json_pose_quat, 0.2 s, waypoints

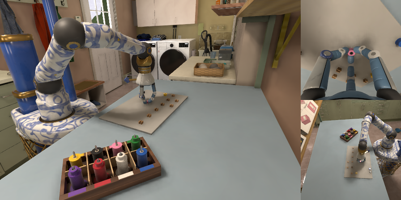R 380 309 25, -1 0 -100, -17 99 0, 15, tips 0 -14 146, 14 8 148, -13 8 147. Base. Camera 876 -316 365, -55 74 -39, 81 58 -5
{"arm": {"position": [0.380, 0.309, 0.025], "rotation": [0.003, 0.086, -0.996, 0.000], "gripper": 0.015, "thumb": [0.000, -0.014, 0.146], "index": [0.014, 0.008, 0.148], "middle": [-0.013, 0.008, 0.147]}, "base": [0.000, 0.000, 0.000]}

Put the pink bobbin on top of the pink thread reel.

{"arm": {"position": [0.381, 0.308, 0.030], "rotation": [0.001, 0.086, -0.996, 0.001], "gripper": 0.000, "thumb": [0.000, 0.001, 0.139], "index": [-0.003, -0.002, 0.137], "middle": [0.005, -0.003, 0.135]}}
